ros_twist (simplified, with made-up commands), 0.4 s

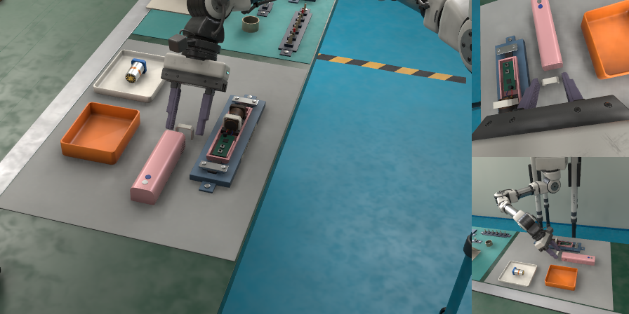R 750 108 22, 6 62 -78, 100 -8 1, 45. Base. Camera 493 1120 792, 12 -77 -63, -98 -18 3

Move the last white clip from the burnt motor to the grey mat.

twist: {linear: {x: -0.002, y: 0.000, z: 0.047}, angular: {x: 0.00, y: 0.00, z: 0.00}}
gripper: {position: 0.045}
cmd_vel: {linear: {x: 0.000, y: 0.000}, angular: {z: 0.000}}
